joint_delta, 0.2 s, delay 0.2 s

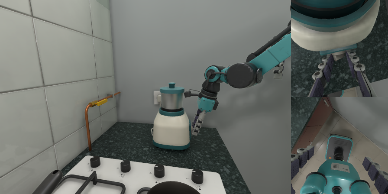R joints -33 7 91 0 90 33, 424 80 300, 0 0 -100, 0 -100 0, 116. L joints 23 23 130 -4 73 45, 541 411 79, 23 18 -96, 90 -41 14, 34. Torso joints 175. Camera -31 744 361, 96 -18 -20, -19 -98 -3

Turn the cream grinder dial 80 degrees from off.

R500499500500500500500 L435581452361648532466
